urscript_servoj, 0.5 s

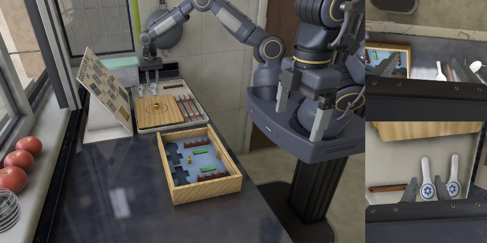R joints 16 46 -21 67 -3 59 62, 530 -475 69, 0 -1 -100, 100 0 0, 34. L joints -17 -10 -25 109 -25 79 -3, 311 347 276, 0 0 -100, 0 100 0, 110. Torso joints 524. Base. Camera 639 733 557, -18 -84 -52, -97 23 -4
servoj([0.2837, 0.8009, -0.3613, 1.1646, -0.0603, 1.0303, 1.0796]) # right
rq_move(176) # right
servoj([-0.3047, -0.1765, -0.4368, 1.9017, -0.4312, 1.3724, -0.0473]) # left
rq_move(0) # left
set_torso([0.524])
set_base([0.000, 0.000, 0.0000])

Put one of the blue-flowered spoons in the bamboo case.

servoj([0.3062, 0.8493, -0.3563, 1.1733, -0.0513, 0.9703, 1.0730]) # right
set_base([0.000, 0.000, 0.0002])
